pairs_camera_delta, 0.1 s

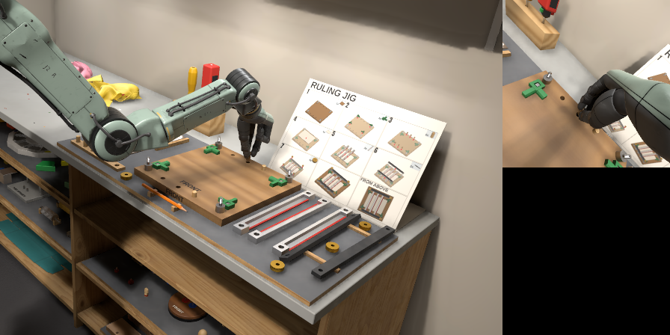R -7 -48 1473, -10 88 46, 45 -38 81, 0, tips 19 46 148, 31 64 150, 8 65 150, -13 52 68. Base. Camera 1406, 12 -90 -42

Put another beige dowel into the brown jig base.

position x=-1 y=+5 z=+2 thumb thumb_x=+2 thumb_y=+10 thumb_z=-3 index index_x=-1 index_y=-5 index_z=-2 middle middle_x=+0 middle_y=-5 middle_z=-2 ring ring_x=+0 ring_y=+0 ring_z=+0 | base forward=+0 left=+0 turn_left=+0.0
